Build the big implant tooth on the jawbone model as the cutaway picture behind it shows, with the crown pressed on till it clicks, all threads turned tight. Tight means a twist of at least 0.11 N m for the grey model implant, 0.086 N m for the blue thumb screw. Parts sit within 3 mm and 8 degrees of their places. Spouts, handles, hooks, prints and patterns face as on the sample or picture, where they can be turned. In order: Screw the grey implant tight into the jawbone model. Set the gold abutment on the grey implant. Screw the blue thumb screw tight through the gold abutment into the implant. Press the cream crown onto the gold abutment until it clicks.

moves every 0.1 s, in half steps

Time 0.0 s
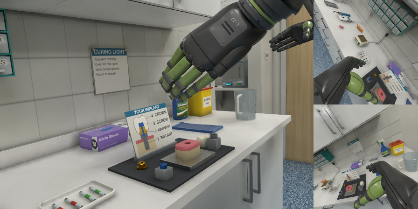C508 R612481468425545451446502584096t515488623i521606624m504606625r487607622l472604602e702526473 L514498362488545589588463531096t515512623i521394624m504394625r487393622l472396602e546525278

R503498500 L503498500
hold
Li501500500r500511501l500502501
Li502500500m501500500r500542494l502524507
Li502500500m502500500r502563467l506554496
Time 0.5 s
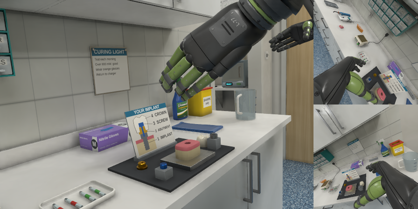C508 R612481468425545451446502584096t515488623i521606624m504606625r487607622l472604602e702525473 L514498363488545589588463531096t515512623i522395624m505394625r487422620l473411608e546525278

Lr503551448l507561468
Ll505539455
Ll501511465
Ll500499484
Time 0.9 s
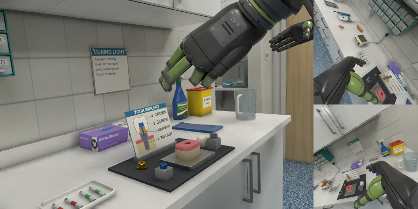C508 R612481468425545451446502584096t515488623i521606624m504606625r487607622l472604602e702525473 L514498363488545589588463531096t515512623i523394624m506394625r490460571l478461564e546525278

Lr500500495l500499494
Ll501500497
Le495508507
hold
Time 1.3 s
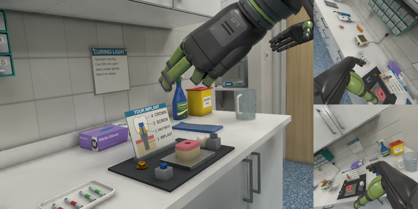C508 R612481468425545451446502584096t515488623i521606624m504606625r487607622l472604602e702525473 L514498362488545589588463531096t515512623i523394624m506394625r490460567l479461560e545526279

Le493508511
Le490514516
hold
Le492512515
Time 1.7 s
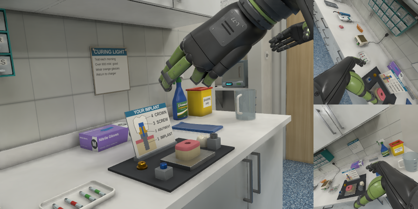C508 R612481468425545451446502584096t515488623i521606624m504606625r487607622l472604602e702525473 L514498362487545589587463531096t515512623i523394624m506394625r490460567l479461560e544528281

Le488516520
Le488514523
Le488516523
Le488516526
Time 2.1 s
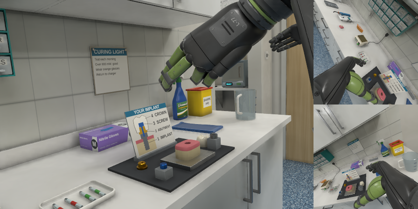C508 R612481468425545451446502584096t515488623i521606624m504606625r487607622l472604602e702525473 L514498362487545589587463531096t515512623i523394624m506394625r490460566l479461560e541531286

Le486518533
L501496502t500495501i500507501m500506500e485516536
L496498511497500500500t500488501i500515501m500512500e488506523
L493498519496500501500t500488501i501514501m500512500e494486505
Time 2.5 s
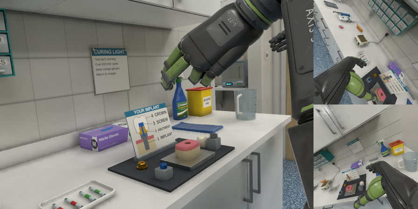C508 R612481468425545451446502584096t515488623i521606624m504606625r487607622l472604602e702525473 L513498364488546588587463532085t515504624i523406626m506402625r490460566l479461560e538534293

L492498530494502499500t500487500i501511500m500512500e500464487
L491498539492502499500t500488500i500511500m500512500e502448477
L493502542492502499500t500487500i500511500m500512500e498450491
L499504543492500499500t500487500i500511500m500512500e487468519
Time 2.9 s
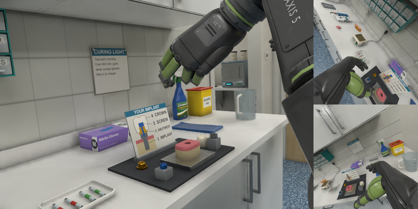C508 R612481468425545451446502584096t515488623i521606624m504606625r487607622l472604602e702525473 L511499372489551585587464533056t515489624i524419626m506417625r490460566l479461560e538524290

L504504546492500499500t500499500i500501500m500501500e475490552
L507504549492500499500t501485498i499507499m500507498r500499498l500500498e473500564
L507504549490502501500t500497500i500503500m500505500r500499500l500500499e476500565
L513508565487502500500t500497500m500505500e476492575
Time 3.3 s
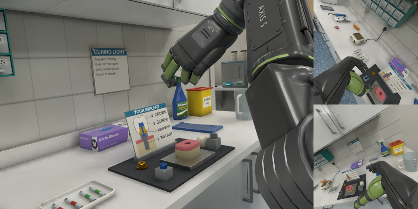C508 R612481468425545451446502584096t515488623i521606624m504606625r487607622l472604602e702525473 L511500382489557582587466535039t516479624i523425625m506424624r490460565l479461559e533523302

L523514587480502498500t500493499i500504499m500503500r499500500e475484604
L532518601476502499500t502474493i499514497m500511497r500500497l500499498e480470608
Re500502500 L536524603473502499500t500501500i500499500m501500500r500501500l500500501e492452590
L539526600473502499500r500500501l500500501e500440581
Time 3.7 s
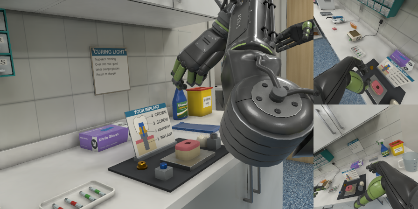C508 R612482468425545451446502584096t515488623i521606624m504606625r487607622l472604602e702526473 L518506405492572569588472540024t516469622i523431625m506429624r490460565l479461559e529516324

L541528596473502499500m500494502e508442587
L543532595473504499500e515450589
L543538595472504497500e524456597
L541540593471502496500e532462601
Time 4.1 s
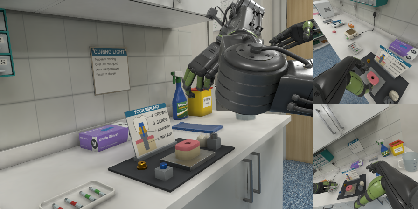C508 R613481468425545451446502584096t515488623i521606624m504606625r487607622l472604602e702525473 L527514426494586551588480543040t515480624i524425625m506425625r490460566l478461560e532504344

L544544591469504497500e542460600
L545550585469504497500e552456597
L542556582469504497500e562460597
L540564576467504498500e572470596
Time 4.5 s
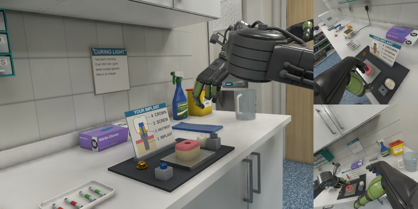C508 R613482468425545451446502584096t515488623i521606624m504606625r487607622l472604602e702525473 L535525443497595532589488545040t515480624i524425625m506425625r490460566l478461560e544495366

L536572569467504498500e579490598
L528576555467502498500e577520592
L519580539469502497500e569544580
L511568522477502498500
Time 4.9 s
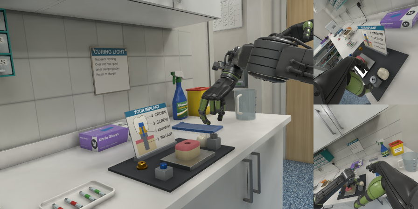C508 R613482469425545451446502584096t515488623i521606624m504606625r487607622l472604602e702525473 L542544456500600504589498545040t515480624i524425625m506425625r490460566l478461560e560498386

L504548507486502499500
L500524497
L501512494498500501500
hold
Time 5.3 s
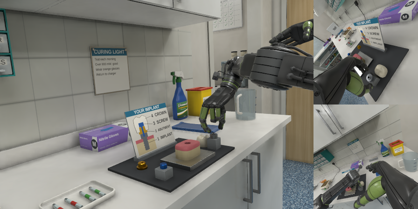C508 R613481468425545451446502584096t515488623i521606624m504606625r487607622l472604602e702525473 L542550456500600500590500544040t515480624i524425625m506425625r490460566l478461560e564502390

hold
hold
hold
R499498496
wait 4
L499498496
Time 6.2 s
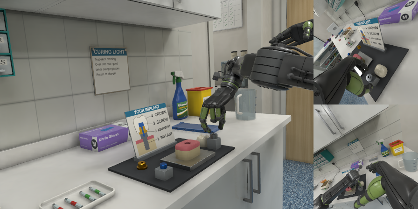C508 R613482468425545451446502584096t515488623i521606624m504606625r487607622l472604602e702525473 L542550456499600500590501544040t515480624i524425625m506425625r490460566l478461560e564502390

L499496493
hold
hold
L498504491t500499500i500502500m500502500
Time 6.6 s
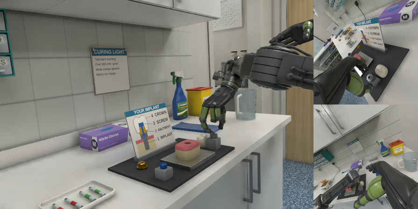C508 R613482468425545451446502584096t515488623i521606624m504606625r487607622l472604602e702525473 L542549456499600500590501544040t515480624i524425625m506425625r490460566l478461560e563502390

L495510488t500497500
L497518490t500491499i500504500m500504499r500500498l500500498
L498524494t500498500i500501500m500501500r500500499l501500500
L499518496t500494499i500504499m500504499r500500499l501500499
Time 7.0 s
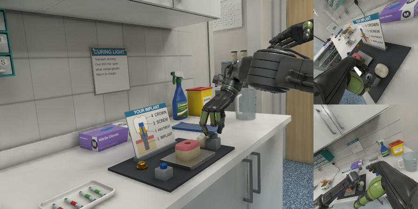C508 R613481468425545451446502584096t515488623i521606624m504606625r487607622l472604602e702525473 L541553454499600500590501544031t515474624i524429625m506429625r490460565l479461559e561504389

L500508497t500494501i500510500m500510500r500500501l500500501
Lt500498500i500502500m500501500
Lt500493498i499503499m500502499r500499498l500500498
Lt501488496i499504498m500502498r500500497
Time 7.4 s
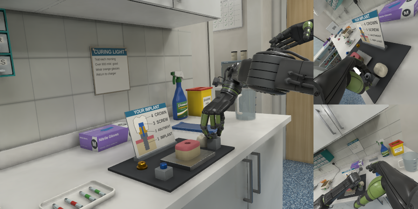C508 R613481468425545451446502584096t515488623i521606624m504606625r487607622l472604602e702525473 L541555454499600500590501544023t515471624i523433625m506433625r490460565l478461559e561505389

Lr500500497
Lt501488497i499507499m500505499r500500497l501499497
L499498496i499508498m500504499r500500497
hold
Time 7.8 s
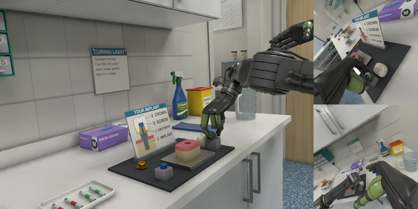C508 R613482468425545451446502584096t515488623i521606624m504606625r487607622l472604602e702525473 L541555454499600500590501544018t515468623i523434625m506436623r490460562l479460556e561505389

L499492496r500500497l500500498
L499482496t502490498i499507499m500503500l500500498
L499468496r500499497
L499456496l500499498
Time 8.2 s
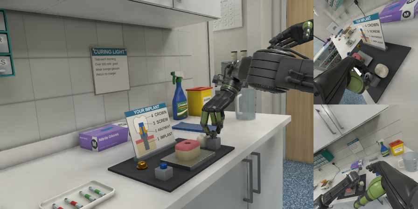C508 R613482468425545451446502584096t515488623i521606624m504606625r487607622l472604602e702525473 L541551454499600500590501544018t515468623i523434625m506437624r490460558l479460553e561503389

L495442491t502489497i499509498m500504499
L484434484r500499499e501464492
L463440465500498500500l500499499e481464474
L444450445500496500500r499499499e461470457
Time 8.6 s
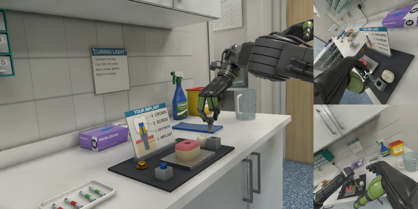C508 R613481468425545451446502584096t515488623i521606624m504606625r487607622l472604602e702525473 L539540452499600500590501544018t515469624i523434626m506437624r490458557l478459551e560496385

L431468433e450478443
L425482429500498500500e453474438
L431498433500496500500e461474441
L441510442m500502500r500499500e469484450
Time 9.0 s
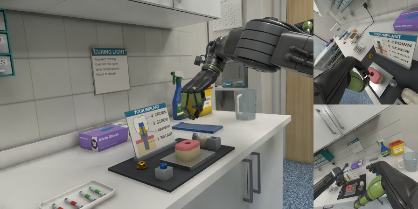C508 R613481468425545451446502584096t515488623i521606624m504606625r487607622l472604602e702525473 L522535436500600500588500547002t516458621i522442623m506440623r490458556l478458551e549490372

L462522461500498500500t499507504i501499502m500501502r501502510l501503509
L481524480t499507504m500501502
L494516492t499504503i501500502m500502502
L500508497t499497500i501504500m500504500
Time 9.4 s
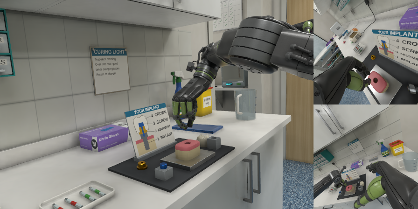C508 R613482468425545451446502584096t515488623i521606624m504606625r487607622l472604602e702525473 L516539431500600500588500548008t515464624i523441626m506442625r491460566l479461559e545491367

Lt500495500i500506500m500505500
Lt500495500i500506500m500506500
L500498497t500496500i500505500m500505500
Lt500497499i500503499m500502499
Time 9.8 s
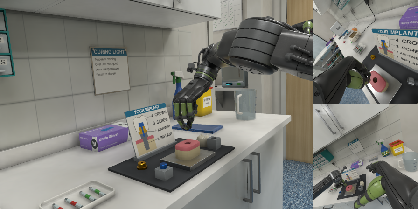C508 R613481468425545451446502584096t515488623i521606624m504606625r487607622l472604602e702525473 L516540431500600500588500548000t515459624i524448626m506448626r491460566l479461560e545491367

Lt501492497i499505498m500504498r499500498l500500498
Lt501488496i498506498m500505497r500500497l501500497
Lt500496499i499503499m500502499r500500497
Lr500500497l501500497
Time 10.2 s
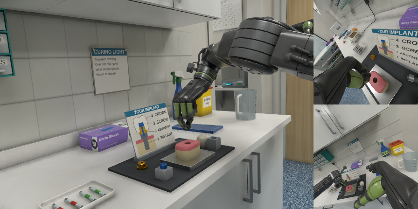C508 R613481468425545451446502584096t515488623i521606624m504606625r487607622l472604602e702525473 L516540431500600500588500548000t515457624i524449626m506449625r490460564l479461558e545491367

Lr500500497
Lr500499498l500499498
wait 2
Li499501500
Lt500505501i501491502m499505496
